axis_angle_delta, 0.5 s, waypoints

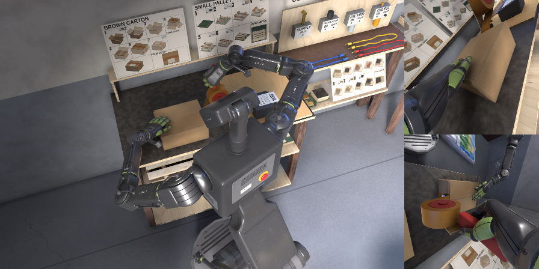R 504 -261 297, 68 -14 -72, -18 92 -35, 12, tips 28 24 126, 21 57 125, 5 44 114, -10 32 93, -18 25 82. L 547 43 68, 13 -24 -96, -43 86 -27, 29, tips 56 -104 74, 27 -143 97, 4 -153 102, -18 -145 97, -40 -124 85. Base. Camera -545 515 1481, 53 -35 -77, -61 -79 -6

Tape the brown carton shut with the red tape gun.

right position: 1.0 2.8 0.9; rotation: -0.93 0.34 -0.11 7.7; gripper: 0.0; thumb: -1.1 3.4 -1.0; index: 0.0 -0.8 -0.3; middle: 0.0 -0.6 -0.4; ring: -0.1 -0.7 -1.1; little: 0.5 -0.3 -0.9
left position: -0.3 0.2 -1.1; rotation: 0.77 0.64 -0.01 3.4; gripper: 1.4; thumb: -0.1 0.0 0.0; index: 0.0 0.2 0.2; middle: -0.1 1.6 1.4; ring: 0.0 0.0 0.0
base: 0.0 0.0 0.0
